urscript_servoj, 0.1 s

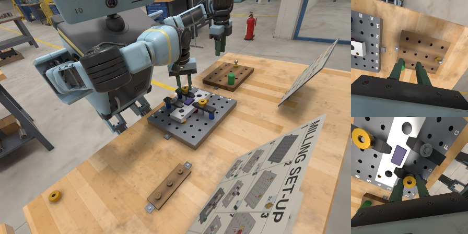R joints 135 -3 -93 101 -76 83 151, 356 97 98, 0 0 -100, -75 -66 0, 32. L joints 143 74 -91 125 -72 104 -126, 379 343 168, -1 0 -100, -2 100 0, 34. Torso joints 368. Base. Camera 812 -376 508, -58 49 -65, 73 66 -15
servoj([2.3635, -0.0436, -1.6315, 1.7590, -1.3184, 1.4530, 2.6333]) # right
rq_move(180) # right
servoj([2.4918, 1.2933, -1.5836, 2.1886, -1.2495, 1.8161, -2.1919]) # left
rq_move(176) # left
set_torso([0.368])
set_base([0.000, 0.000, 0.0000])

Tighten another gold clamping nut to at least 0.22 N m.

servoj([2.3661, -0.0443, -1.6351, 1.7634, -1.3168, 1.4473, 2.6804]) # right
rq_move(206) # right
servoj([2.4927, 1.2939, -1.5828, 2.1890, -1.2487, 1.8166, -2.1917]) # left
set_base([0.000, 0.000, 0.0001])
